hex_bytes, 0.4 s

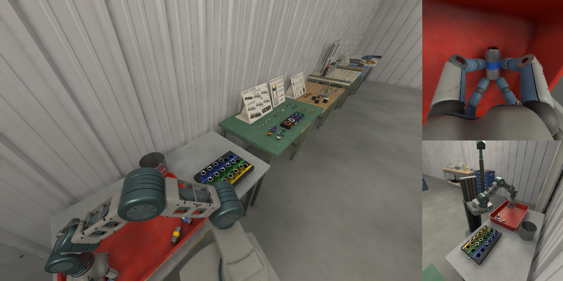R -411 733 80, -9 99 -11, -99 -10 -8, 37, tips 0 -32 157, 34 0 158, 0 24 154, -24 0 154. Base. Camera 1561, 0 63 78, 100 0 0

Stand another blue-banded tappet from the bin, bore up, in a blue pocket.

8217F875A7A07037F8A288007AE8028518007F780089782876F800827800800800
